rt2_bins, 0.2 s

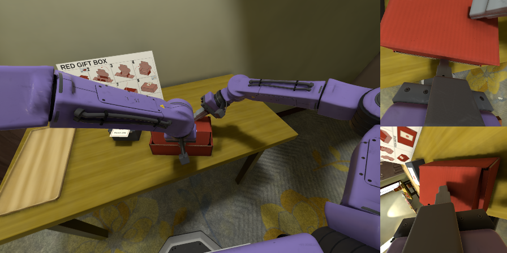R 569 -106 122, 14 70 -70, -14 -69 -71, 0. L 454 -38 116, 33 -7 -94, -19 -98 1, 0. Base. Camera 127 -13 570, 66 -11 -75, -16 -99 0

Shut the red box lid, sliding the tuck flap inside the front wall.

0 126 128 121 128 128 128 254 127 141 139 128 128 128 254 128 128 128
